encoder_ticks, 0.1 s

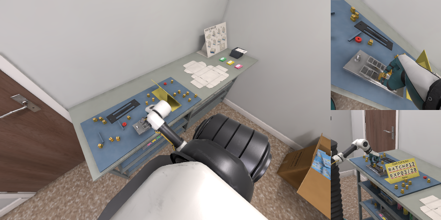R joints -9 10 124 2 -78 14, 385 -278 930, 0 1 -100, 99 -14 0, 4, tips 15 33 124, 16 59 125, 7 45 63, -10 42 56, -22 42 51. Torso joints 453. Base. Head -46 53. Camera 42 -57 1548, 42 -43 -80, -72 -70 0
1946,2165,3457,2076,1158,2203,4,15,33,124,16,59,125,7,45,63,-10,42,56,-22,42,51,453,0,0,2048,1527,2648

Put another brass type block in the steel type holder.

1941,2151,3441,2055,1181,2206,0,16,45,120,18,47,121,7,45,63,-11,42,56,-22,42,51,453,0,0,2048,1527,2648
